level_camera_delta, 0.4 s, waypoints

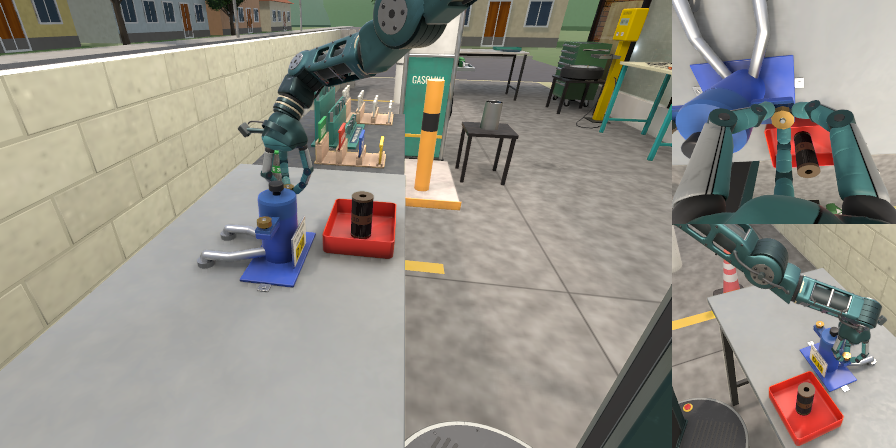R -106 325 749, 0 100 0, 70 0 71, 25, tips 0 -22 153, 17 10 153, -18 10 154. Base. Camera 461, 0 49 87, 100 -1 0

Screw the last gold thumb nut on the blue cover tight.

R500500500500500500481t500526486i470482478m532482476 B500500500
